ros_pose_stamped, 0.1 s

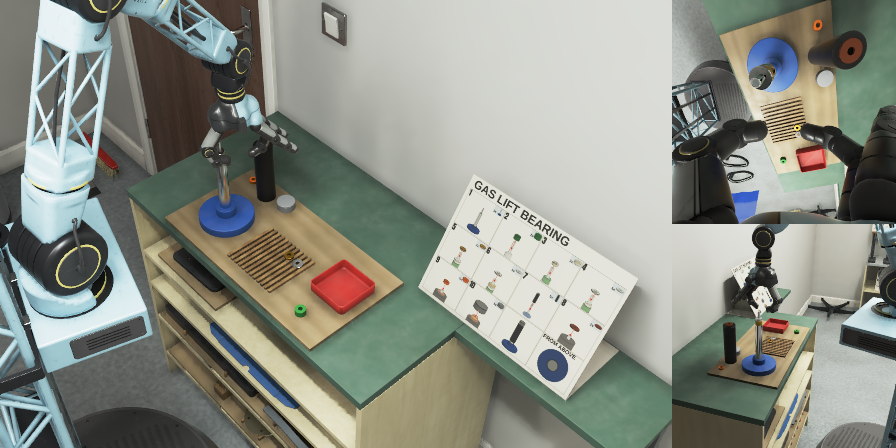R 503 239 1039, 2 0 -100, 100 -4 2, 40, tips 0 -32 158, 30 122 159, 0 31 160, -30 123 159. Camera 26 -1191 2269, 33 64 -69, 89 -45 0
pose: {position: {x: 0.5033, y: 0.2393, z: 1.0385}, orientation: {x: 0.720, y: 0.694, z: 0.005, w: 0.007}}
gripper: {position: 0.0399}
thumb: {thumb_x: 0.0000, thumb_y: -0.0324, thumb_z: 0.1577}
index: {index_x: 0.0303, index_y: 0.1221, index_z: 0.1593}
middle: {middle_x: 0.0000, middle_y: 0.0307, middle_z: 0.1603}
ring: {ring_x: -0.0303, ring_y: 0.1229, ring_z: 0.1587}

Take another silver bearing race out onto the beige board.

pose: {position: {x: 0.4899, y: 0.2731, z: 1.0674}, orientation: {x: 0.741, y: 0.672, z: -0.002, w: 0.001}}
gripper: {position: 0.0403}
thumb: {thumb_x: 0.0000, thumb_y: -0.0323, thumb_z: 0.1578}
index: {index_x: 0.0303, index_y: 0.1261, index_z: 0.1554}
middle: {middle_x: 0.0000, middle_y: 0.0308, middle_z: 0.1602}
ring: {ring_x: -0.0303, ring_y: 0.1255, ring_z: 0.1561}
